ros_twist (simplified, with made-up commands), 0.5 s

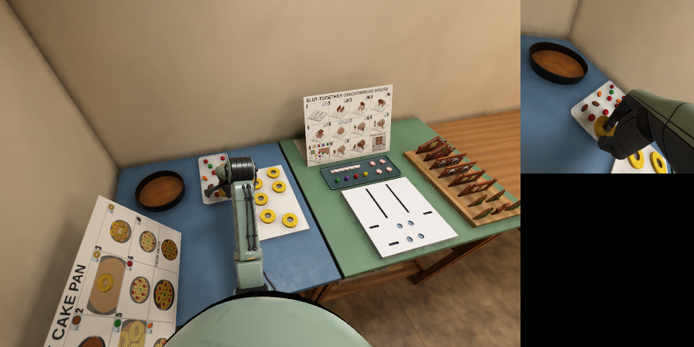R 630 164 72, 0 -1 -100, 88 48 -1, 1, tips 20 43 148, 21 72 150, 8 54 76, -13 52 68. Base. Camera 109 6 766, 67 5 -74, 7 -100 0

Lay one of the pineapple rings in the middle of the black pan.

twist: {linear: {x: 0.011, y: 0.245, z: 0.012}, angular: {x: 0.00, y: 0.00, z: 0.00}}
gripper: {position: 0.000}
thumb: {thumb_x: 0.000, thumb_y: 0.000, thumb_z: 0.000}
index: {index_x: 0.000, index_y: 0.000, index_z: 0.000}
middle: {middle_x: 0.000, middle_y: 0.000, middle_z: 0.000}
ring: {ring_x: 0.000, ring_y: 0.000, ring_z: 0.000}
cmd_vel: {linear: {x: 0.000, y: 0.000}, angular: {z: 0.000}}
